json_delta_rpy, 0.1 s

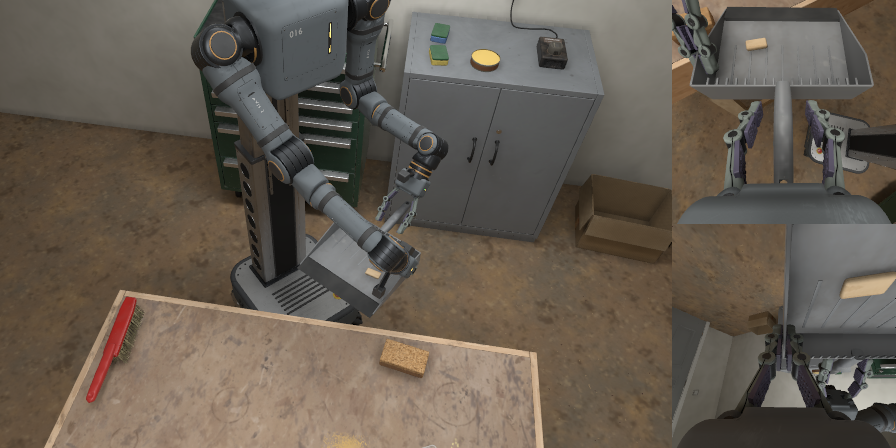R 570 5 101, -14 55 -83, -97 -26 -1, 2. L 429 59 112, 18 -68 -71, -97 -26 0, 58. Camera 1141 -682 1299, -51 39 -76, 59 81 3

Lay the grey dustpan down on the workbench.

{"right": {"grip": 0.00}, "left": {"position": {"x": -0.8, "y": 8.3, "z": 9.5}}}
